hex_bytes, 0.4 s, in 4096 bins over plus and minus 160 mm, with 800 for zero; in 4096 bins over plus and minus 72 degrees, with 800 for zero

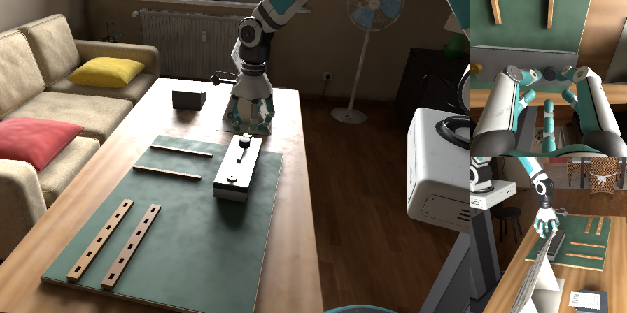R 61 455 904, 0 100 0, 88 0 47, 51, tips 0 -34 147, 32 -10 147, 20 27 147, -19 26 147, -32 -10 147. Base. Camera 591, 3 53 85, 100 -5 0

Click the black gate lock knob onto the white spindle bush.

68D8C145A8008008009DE8007C97FB8317F07FF8198288007DA8357FA7D27F2800800800800
